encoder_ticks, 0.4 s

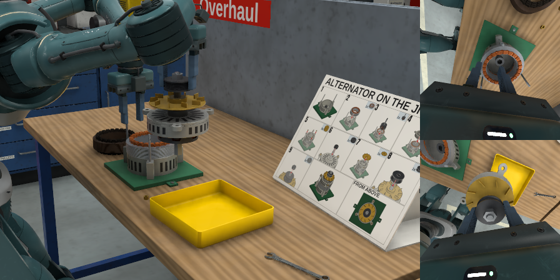R joints 115 58 -90 120 -67 102 -156, 359 -225 296, -1 0 -100, 65 -76 0, 57. L joints 108 22 -108 118 -80 72 17, 343 36 153, 0 0 -100, 97 25 0, 36. Torso joints 406. Base. Camera -105 -1289 547, 43 85 -31, 89 -45 1
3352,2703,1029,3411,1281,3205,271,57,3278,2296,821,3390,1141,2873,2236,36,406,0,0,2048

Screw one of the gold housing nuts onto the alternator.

3363,2698,1037,3405,1293,3216,275,47,3311,2376,762,3365,1157,2860,2628,36,407,0,0,2048
